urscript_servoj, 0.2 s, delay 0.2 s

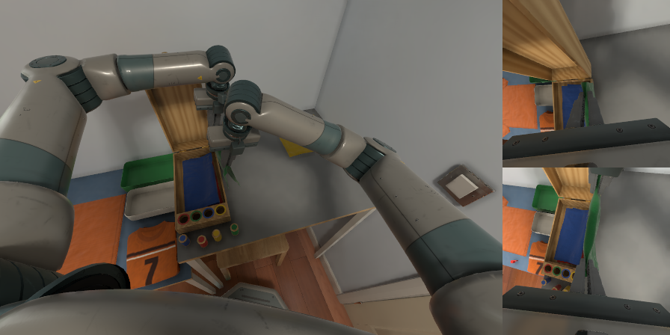R joints 67 2 -69 108 63 -100 66, 499 161 203, 13 28 -95, 50 -85 -18, 6. L joints 89 36 -92 99 -106 98 -89, 662 257 203, 14 28 -95, 50 -85 -17, 9. Torso joints 905. Base. Head 10 52. Camera 131 15 676, 60 11 -79, 17 -98 0
servoj([1.1718, 0.0305, -1.2020, 1.8803, 1.0931, -1.7415, 1.1483]) # right
rq_move(242) # right
servoj([1.5532, 0.6332, -1.6042, 1.7245, -1.8567, 1.7122, -1.5583]) # left
rq_move(238) # left
set_torso([0.905])
set_base([0.000, 0.000, 0.0000])
set_head([0.1737, 0.9071])

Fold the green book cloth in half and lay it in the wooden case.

servoj([1.1207, -0.0787, -1.2125, 1.8552, 1.0226, -1.7082, 1.2899]) # right
rq_move(247) # right
servoj([1.5644, 0.7185, -1.6458, 1.8125, -1.8731, 1.7514, -1.6486]) # left
rq_move(246) # left
set_base([0.000, 0.000, 0.0001])
set_head([0.1718, 0.9066])
